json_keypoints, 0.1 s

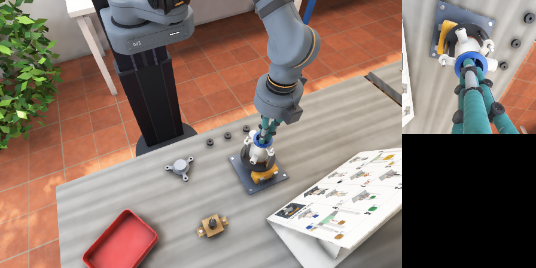R 593 212 1008, 0 -1 -100, -50 -87 1, 8. Base. Camera 894 -88 1581, -55 20 -81, 39 92 -4
{"arm": {"points": [593.3, 212.7, 1127.8, 600.5, 224.2, 1007.8, 586.3, 199.6, 1007.9]}, "base": [0.0, 0.0, 0.000]}

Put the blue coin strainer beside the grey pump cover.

{"arm": {"points": [592.8, 211.8, 1158.8, 598.1, 219.9, 1038.8, 587.9, 202.1, 1038.9]}, "base": [0.0, -0.1, 0.000]}
